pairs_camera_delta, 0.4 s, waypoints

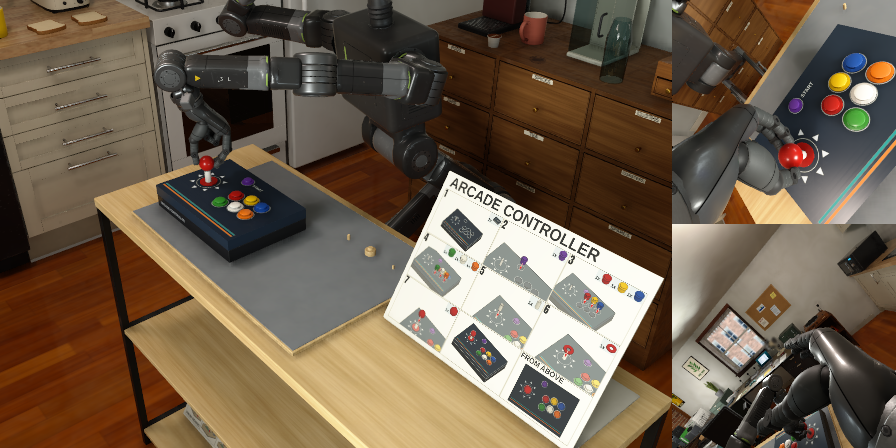R -247 -626 1804, 14 56 -82, -98 -6 -20, 96, tips 15 -12 123, 21 106 124, 4 106 125, -13 107 122, -28 104 102. L -289 -144 1691, -23 86 46, -91 -2 -41, 28, tips 15 -21 124, 24 -65 126, 6 -63 125, -11 -43 56, -22 -42 51. Camera 909, 0 -84 -54

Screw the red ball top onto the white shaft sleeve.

R: position x=+0 y=+0 z=+0 rotation rx=+0.1 ry=+0.1 rz=+0.1 | L: position x=-4 y=+2 z=+1 rotation rx=-2.8 ry=-39.3 rz=-21.9 grip=+6 thumb thumb_x=+1 thumb_y=+4 thumb_z=+0 index index_x=+0 index_y=-3 index_z=+0 middle middle_x=+0 middle_y=-3 middle_z=+0 ring ring_x=+0 ring_y=+1 ring_z=+0 little little_x=+1 little_y=+1 little_z=+0
